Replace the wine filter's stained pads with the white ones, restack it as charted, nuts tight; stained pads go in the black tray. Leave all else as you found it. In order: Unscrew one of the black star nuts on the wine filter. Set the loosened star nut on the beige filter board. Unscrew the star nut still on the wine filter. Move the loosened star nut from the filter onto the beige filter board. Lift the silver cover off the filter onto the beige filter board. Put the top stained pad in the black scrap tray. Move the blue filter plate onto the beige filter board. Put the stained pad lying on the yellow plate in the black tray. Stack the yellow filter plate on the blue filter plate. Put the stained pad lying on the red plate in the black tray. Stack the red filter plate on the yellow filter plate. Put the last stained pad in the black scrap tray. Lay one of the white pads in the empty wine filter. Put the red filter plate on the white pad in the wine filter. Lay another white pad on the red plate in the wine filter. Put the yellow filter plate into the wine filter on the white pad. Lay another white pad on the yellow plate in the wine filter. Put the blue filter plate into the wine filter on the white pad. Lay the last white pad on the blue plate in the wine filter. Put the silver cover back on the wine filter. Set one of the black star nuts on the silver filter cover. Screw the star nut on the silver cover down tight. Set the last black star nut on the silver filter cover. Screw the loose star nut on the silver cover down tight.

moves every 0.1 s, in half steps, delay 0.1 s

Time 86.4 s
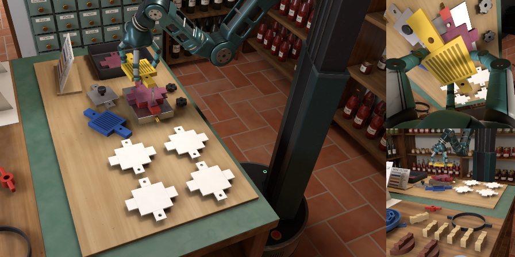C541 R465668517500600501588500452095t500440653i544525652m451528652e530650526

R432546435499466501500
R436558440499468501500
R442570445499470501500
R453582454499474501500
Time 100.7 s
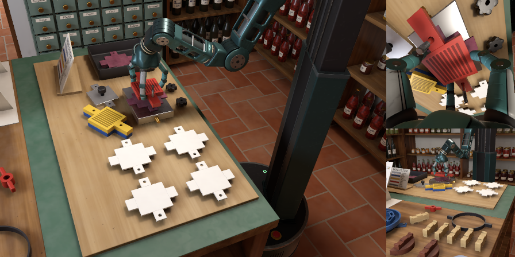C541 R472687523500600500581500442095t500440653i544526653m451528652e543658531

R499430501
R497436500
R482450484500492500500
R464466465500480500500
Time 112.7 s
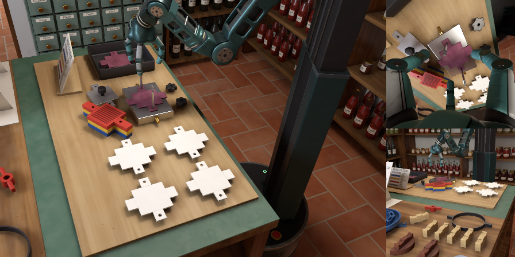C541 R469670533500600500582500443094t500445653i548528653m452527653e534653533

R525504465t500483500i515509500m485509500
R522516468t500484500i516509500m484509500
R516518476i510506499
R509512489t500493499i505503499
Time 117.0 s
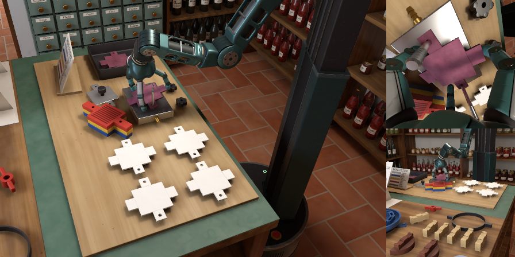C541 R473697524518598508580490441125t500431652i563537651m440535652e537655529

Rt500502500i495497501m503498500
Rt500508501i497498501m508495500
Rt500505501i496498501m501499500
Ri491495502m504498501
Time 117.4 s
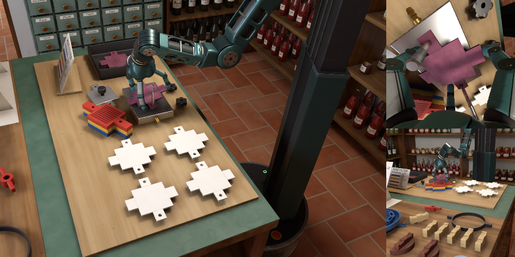C541 R473697524518598508580490441119t500434652i563536652m444532652e537654529

Rt500505501i485491502m508496501
Rt500507501i482490502m511493501
R499500499499500501500
R497492500496500510500t500506500i482490501m509495500
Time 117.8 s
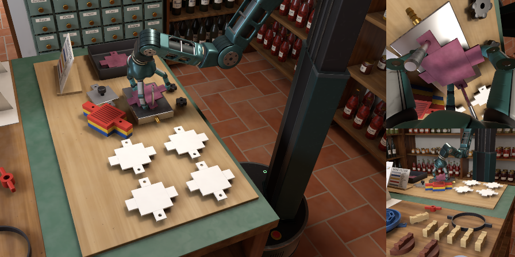C541 R473697524518598508580490441110t500439653i560535652m449530653e537655529

R497478500491500520500
R500470500488500525500
R500468500490500524500t500505500
R497480500493500515500
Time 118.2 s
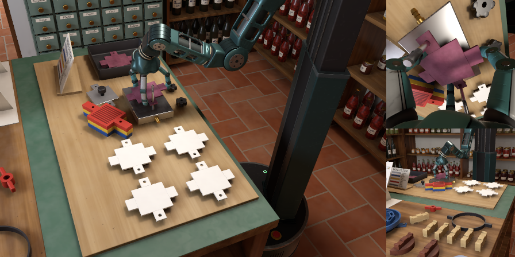C541 R473693524505600502581497442108t500440653i559534652m449529653e543658531

Ri485492501
Rm508495500
R496498499m508495500
R496498499m508495500
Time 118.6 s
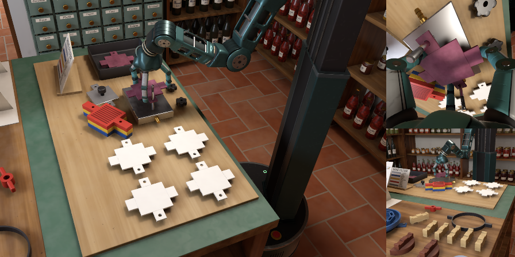C541 R473691524501600500581499442108t500440653i559534652m449529653e545659532

R496496499m508495500
R496484499m508494500
R496470499m508494500
R496462499m508494500
R496458499m508494500
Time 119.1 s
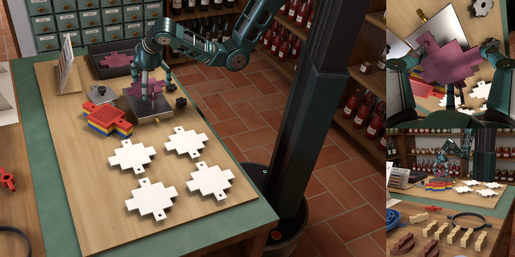C541 R473688524501600500581499442108t500440653i558534652m449529653e544658532

R496456499501500501500m508494500
R496456499m508494500
R496454499m507494500
R493454501m507494500
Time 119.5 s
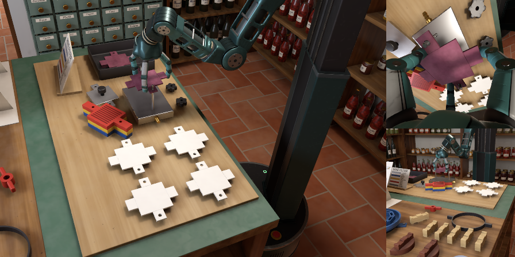C541 R474679524501600500581500442107t500440653i558534652m450529653e541657531

R481456524m507494500
R471464550i487492501m508493500
R462478576m507493500
R455492594m507493500
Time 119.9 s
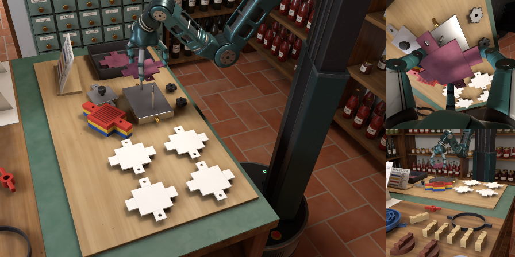C541 R470670529500600500581500442107t500440653i558533652m449529653e534654531

R450502601m507493500
R449508600m507493500
R449514597m507493500
R449518597500502503500m507492500
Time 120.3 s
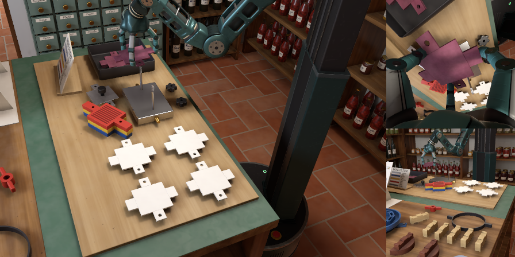C541 R460670550501600500581499442107t500440653i558533652m449529653e528650541

R450524595m507492500
R450528595m507492500
R452532594m507492500
R452538591m507492500
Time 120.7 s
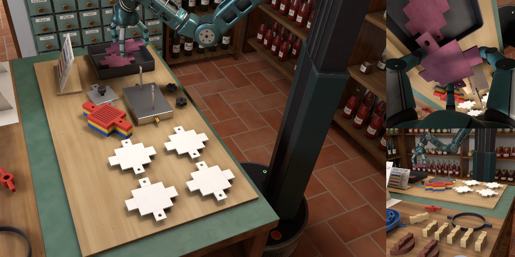C541 R449675571501600500581499441107t500440653i558533652m449529653e522645551

R453546587m507492500
R459554579m507492500
R472556555t499506500m507492500
R484550529i488493501m507491500
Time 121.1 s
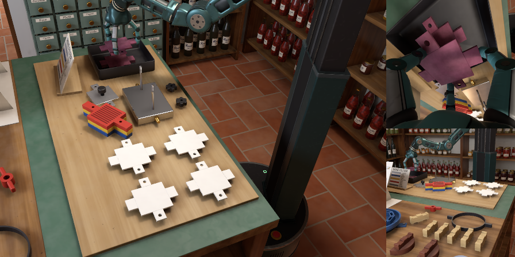C541 R439685590501600499581499441107t500440653i558533652m449529653e515637560

R493530510t499506500m507491500
Rt499506500m507491500
Rt499506500m507491500
Rt499506500m507491500
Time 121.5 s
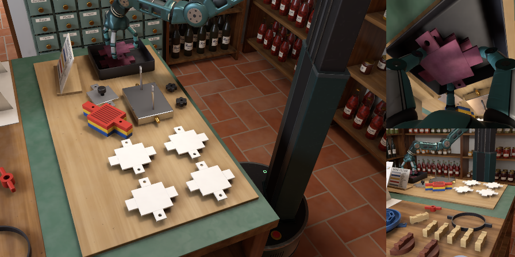C541 R437692594500600500581500441107t500440653i558533652m449529653e514635563

R500502500500502500500t499506500m507491500
R501514499t499506500m507491500
R501528499500502500500t499506500m507491500
R501540499t499506500m507491500
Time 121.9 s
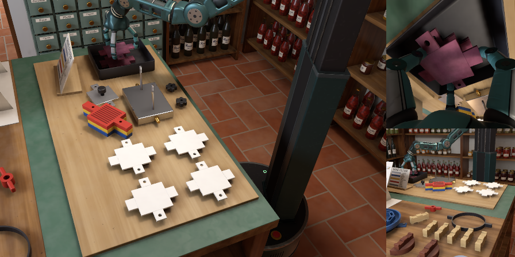C541 R437693594500600500580500440107t500440653i558533652m449529653e514635562

R501544499t499505500i491495501m505493500
R500538500t500502500i497498500m502498500
R500528500t500499500i501500500m499500500
R500514500t500498500m499501500
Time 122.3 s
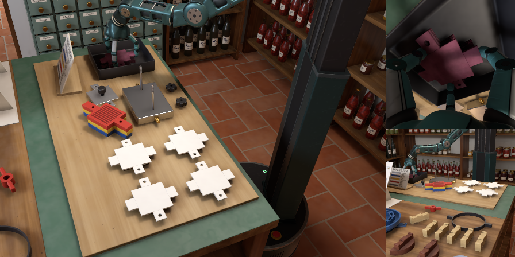C541 R437702593500600500580500440108t500440653i558534652m449529653e513634563

Rt500498500i501501500m498501500
Rt500498500i502501500m498501500
R500502500t500493500i505503500m493504500
Rt500493500m492504500
